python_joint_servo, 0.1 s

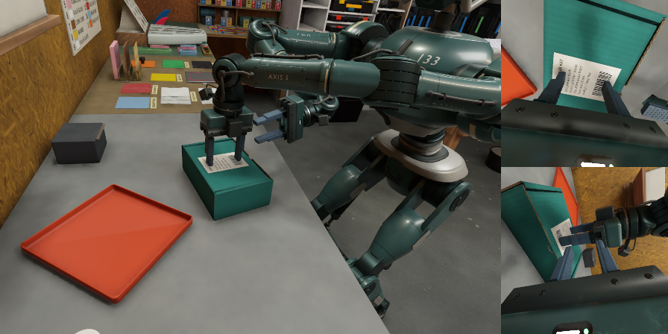R joints 95 25 -120 132 0 -100 28, 469 -65 142, 98 7 -18, 18 -1 98, 40. L joints 98 -10 -109 41 109 -82 -38, 563 -59 86, 3 0 -100, -100 -5 -3, 65. Torso joints 257. Base. Camera 805 503 460, -41 -73 -54, -89 44 9
right.servo_j([1.659, 0.433, -2.091, 2.303, -0.002, -1.739, 0.483])
right.gripper.move(0.040)
left.servo_j([1.708, -0.180, -1.894, 0.722, 1.903, -1.431, -0.661])
left.gripper.move(0.065)
torso.move(0.257)
base.move(0.000, 0.000, 0.000)

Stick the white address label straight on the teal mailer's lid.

right.servo_j([1.659, 0.436, -2.090, 2.299, 0.001, -1.731, 0.482])
left.servo_j([1.678, -0.192, -1.899, 0.694, 1.899, -1.427, -0.676])
torso.move(0.256)
